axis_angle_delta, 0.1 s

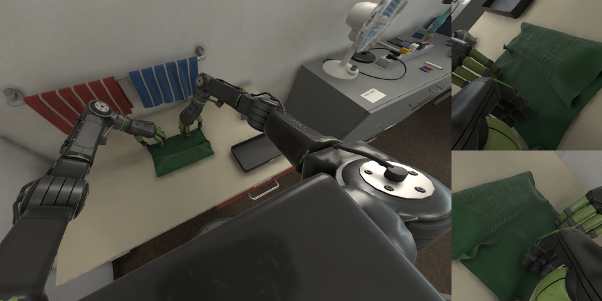R 563 -97 795, -1 3 -100, -30 95 3, 41, tips 15 19 124, 21 75 125, 4 75 125, -13 75 122, -28 77 110. L 564 88 800, 0 -3 -100, 30 95 -3, 40, tips 15 -20 125, 21 -74 126, 4 -74 125, -13 -75 122, -28 -77 110. Base. Head -26 57. Camera 87 -30 1347, 48 -23 -84, -44 -90 0

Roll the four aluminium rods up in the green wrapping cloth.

right position: 0.0 0.0 -0.4; rotation: -0.37 0.06 -0.93 0.1; thumb: 0.0 0.0 0.0; index: 0.0 0.0 0.0; middle: 0.0 0.0 0.0; ring: 0.0 0.0 0.0; little: 0.0 0.0 0.0
left position: -0.1 0.0 -0.6; rotation: 0.67 -0.15 0.73 0.2; thumb: 0.0 0.0 0.0; index: 0.0 0.0 0.0; middle: 0.0 0.0 0.0; ring: 0.0 0.0 0.0; little: 0.0 0.0 0.0
base: 0.0 0.0 0.0
